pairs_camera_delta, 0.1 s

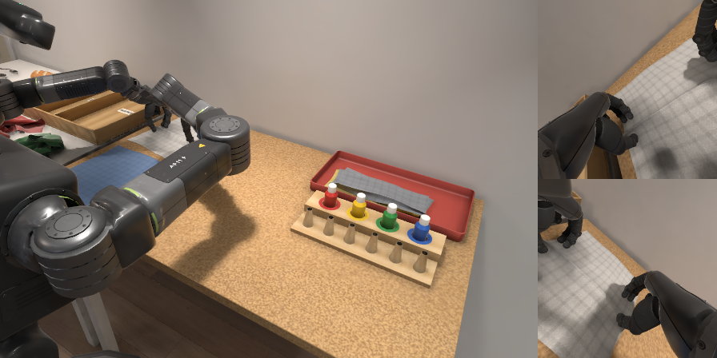R -218 -124 1135, 0 80 61, 45 -54 71, 30, tips 15 24 124, 24 69 125, 6 70 125, -10 40 66, -21 39 60. L -366 -178 1247, -2 82 57, -60 45 -66, 28, tips 15 -25 124, 23 -68 125, 6 -69 125, -10 -40 66, -21 -39 59. Base. Camera 1380, 3 -83 -56

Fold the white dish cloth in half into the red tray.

R: position x=-5 y=+9 z=+6 rotation rx=+0.1 ry=-0.1 rz=-0.6 grip=+1 thumb thumb_x=+0 thumb_y=+0 thumb_z=+0 index index_x=+0 index_y=+0 index_z=+0 middle middle_x=+0 middle_y=+1 middle_z=+0 ring ring_x=+0 ring_y=+0 ring_z=+0 little little_x=+1 little_y=+0 little_z=+0 | L: position x=+0 y=+4 z=+3 rotation rx=+0.0 ry=-0.1 rz=+0.0 grip=+1 thumb thumb_x=+1 thumb_y=+1 thumb_z=+0 index index_x=+0 index_y=+0 index_z=+0 middle middle_x=+0 middle_y=+0 middle_z=+0 ring ring_x=+0 ring_y=+0 ring_z=+0 little little_x=+0 little_y=+0 little_z=+0 | base forward=+0 left=+0 turn_left=+0.0
